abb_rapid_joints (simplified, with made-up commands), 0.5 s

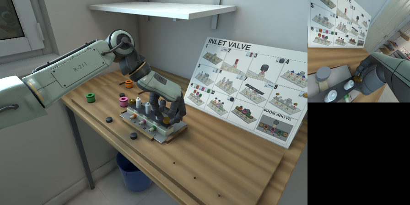R joints 51 3 100 -32 -81 55, 316 -440 92, -1 -2 -100, -29 -96 2, 17, tips 20 38 149, 31 73 150, 8 74 150, -14 52 67. Torso joints 784. Base. Camera -176 -351 448, 85 -8 -52, -11 -99 -2
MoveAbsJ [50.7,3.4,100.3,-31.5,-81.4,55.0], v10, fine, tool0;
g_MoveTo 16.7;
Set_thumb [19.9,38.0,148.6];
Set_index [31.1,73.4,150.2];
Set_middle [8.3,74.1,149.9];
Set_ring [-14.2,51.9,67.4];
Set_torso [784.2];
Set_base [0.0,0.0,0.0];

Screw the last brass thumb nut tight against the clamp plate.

MoveAbsJ [58.5,-0.7,104.9,-14.2,-68.8,22.5], v150, fine, tool0;
g_MoveTo 22.9;
Set_thumb [19.5,34.5,148.8];
Set_index [31.3,77.5,150.4];
Set_middle [8.3,78.2,149.9];
Set_ring [-13.7,51.3,67.6];
Set_base [-0.1,0.0,0.0];
